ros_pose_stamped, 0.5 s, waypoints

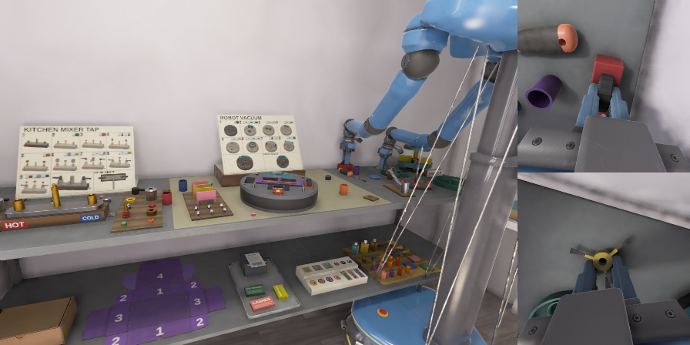R 618 -225 16, 13 6 -99, 43 -90 0, 25. L 636 40 54, 0 0 -100, 99 -12 0, 17. Base. Camera -699 1081 422, 91 -32 -28, -33 -94 4
right_pose: {position: {x: 0.6184, y: -0.2253, z: 0.0161}, orientation: {x: -0.972, y: -0.222, z: -0.070, w: 0.016}}
right_gripper: {position: 0.0251}
left_pose: {position: {x: 0.6364, y: 0.0400, z: 0.0538}, orientation: {x: -0.749, y: -0.662, z: 0.000, w: 0.001}}
left_gripper: {position: 0.0172}
base: {forward: 0.0000, left: 0.0000, turn_left: 0.000}

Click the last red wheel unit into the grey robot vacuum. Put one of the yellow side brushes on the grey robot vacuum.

right_pose: {position: {x: 0.6074, y: -0.2236, z: 0.1109}, orientation: {x: -0.966, y: -0.248, z: -0.066, w: 0.018}}
right_gripper: {position: 0.0212}
left_pose: {position: {x: 0.6344, y: 0.0420, z: 0.1362}, orientation: {x: -0.763, y: -0.646, z: 0.000, w: 0.001}}
left_gripper: {position: 0.0077}
base: {forward: 0.0000, left: -0.0002, turn_left: 0.000}
